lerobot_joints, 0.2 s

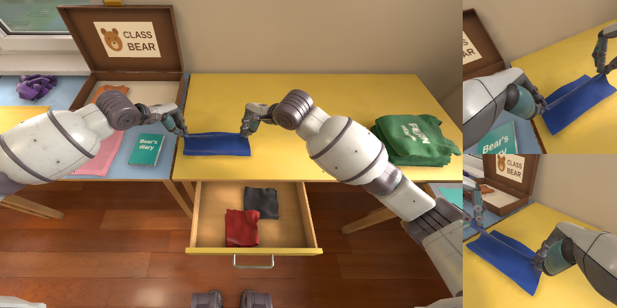R joints 54 38 -45 115 38 -67 48, 658 -53 827, -9 31 -95, 98 20 -2, 0, tips 20 49 153, 31 61 155, 10 61 155. L joints 58 57 -50 114 52 -52 44, 656 191 828, -9 -31 -95, -98 20 3, 0, tips 20 -53 153, 32 -64 155, 6 -58 153. Torso joints 465. Base. Head 0 58. Camera 193 0 1410, 53 0 -85, 0 -100 0
{"right_j1.pos": 54.2, "right_j2.pos": 38.2, "right_j3.pos": -44.6, "right_j4.pos": 114.9, "right_j5.pos": 37.5, "right_j6.pos": -67.4, "right_j7.pos": 47.6, "right_grip.pos": 0, "right_thumb_x.pos": 20.0, "right_thumb_y.pos": 48.6, "right_thumb_z.pos": 153.1, "right_index_x.pos": 30.6, "right_index_y.pos": 61.4, "right_index_z.pos": 154.6, "right_middle_x.pos": 9.6, "right_middle_y.pos": 60.7, "right_middle_z.pos": 154.6, "left_j1.pos": 57.5, "left_j2.pos": 57.3, "left_j3.pos": -49.7, "left_j4.pos": 114.3, "left_j5.pos": 51.9, "left_j6.pos": -52.2, "left_j7.pos": 44.3, "left_grip.pos": 0, "left_thumb_x.pos": 19.7, "left_thumb_y.pos": -52.7, "left_thumb_z.pos": 152.8, "left_index_x.pos": 31.5, "left_index_y.pos": -64.1, "left_index_z.pos": 155.5, "left_middle_x.pos": 6.2, "left_middle_y.pos": -58.3, "left_middle_z.pos": 153.4, "t1.pos": 465.1, "forward.pos": 0.0, "left.pos": 0.0, "turn_left.pos": 0.0, "pan.pos": 0.1, "tilt.pos": 58.0}

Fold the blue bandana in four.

{"right_j1.pos": 53.4, "right_j2.pos": 36.0, "right_j3.pos": -43.8, "right_j4.pos": 111.3, "right_j5.pos": 36.3, "right_j6.pos": -68.6, "right_j7.pos": 51.6, "right_grip.pos": 0, "right_thumb_x.pos": 25.8, "right_thumb_y.pos": 82.7, "right_thumb_z.pos": 137.8, "right_index_x.pos": 28.5, "right_index_y.pos": 38.3, "right_index_z.pos": 143.5, "right_middle_x.pos": 7.3, "right_middle_y.pos": 49.2, "right_middle_z.pos": 148.1, "left_j1.pos": 57.1, "left_j2.pos": 54.8, "left_j3.pos": -49.4, "left_j4.pos": 110.9, "left_j5.pos": 51.0, "left_j6.pos": -54.2, "left_j7.pos": 48.6, "left_grip.pos": 0, "left_thumb_x.pos": 26.1, "left_thumb_y.pos": -84.8, "left_thumb_z.pos": 137.3, "left_index_x.pos": 27.9, "left_index_y.pos": -38.3, "left_index_z.pos": 143.5, "left_middle_x.pos": 6.9, "left_middle_y.pos": -49.6, "left_middle_z.pos": 148.5, "t1.pos": 465.0, "forward.pos": 0.0, "left.pos": 0.0, "turn_left.pos": 0.0, "pan.pos": 0.1, "tilt.pos": 58.0}
